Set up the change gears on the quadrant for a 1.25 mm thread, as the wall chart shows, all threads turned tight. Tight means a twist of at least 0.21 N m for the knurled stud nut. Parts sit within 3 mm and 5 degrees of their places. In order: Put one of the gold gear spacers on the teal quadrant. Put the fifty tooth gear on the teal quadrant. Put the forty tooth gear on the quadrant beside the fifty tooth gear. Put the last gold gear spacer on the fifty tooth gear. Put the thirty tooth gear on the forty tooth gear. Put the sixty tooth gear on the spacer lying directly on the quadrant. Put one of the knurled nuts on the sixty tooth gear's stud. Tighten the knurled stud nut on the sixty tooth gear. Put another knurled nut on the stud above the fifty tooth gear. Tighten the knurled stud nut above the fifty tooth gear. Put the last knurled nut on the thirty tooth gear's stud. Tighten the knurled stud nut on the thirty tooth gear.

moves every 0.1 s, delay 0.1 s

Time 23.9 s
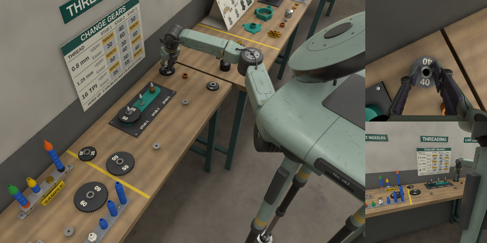C549 R475744554482594528584500555029e565690492

hold
hold
hold
hold
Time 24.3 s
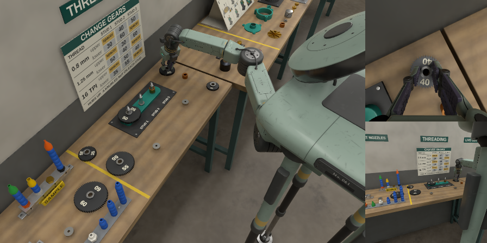C549 R475744554482594528584500555028e565690492

hold
R498488494
R494476485
R490467473501498501500
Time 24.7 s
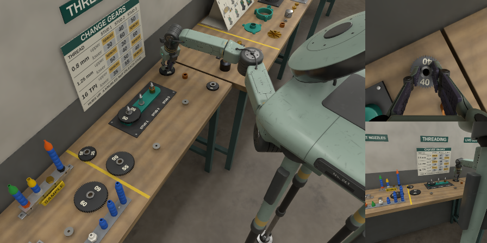C549 R474742553482594528584500555028e565690492

R486465464500496500500
R484466459500495500500
R482468457500495500500
R482472457499495500500
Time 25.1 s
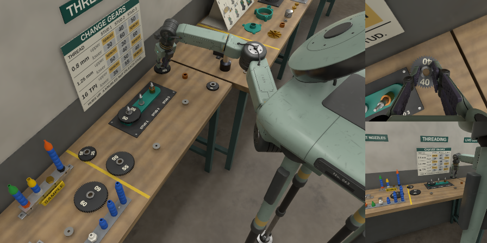C549 R468727536480594528580499560028e566680491

R481473456499495500500
R480475455500495500500
R478476455500495500500
R478480455500496500500
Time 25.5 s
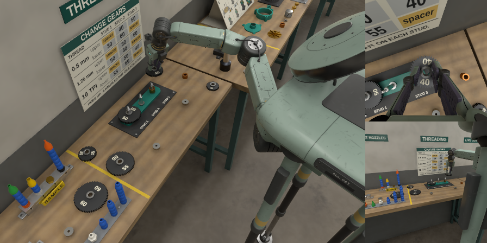C549 R461717519478594526576500565028e563674489

R477484453500495500500
R478493452500495500500
R480502454499496500500
R487515467499497500500
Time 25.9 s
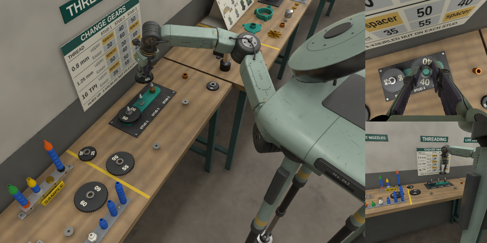C549 R450711496476594525571499570028e553669486

R493523480e494513503
R498520492e498513504
R499510498e500506502
R500504500
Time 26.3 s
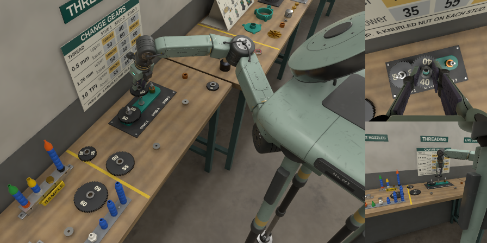C549 R448719488476594524570500572028e551673487

hold
hold
hold
R501509500500499500500
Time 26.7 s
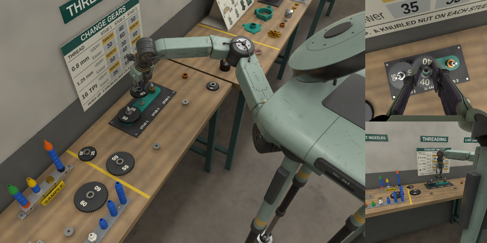C549 R448720488476594524570500572028e551674487

R501520500
R501522500
R500519500
R500520500
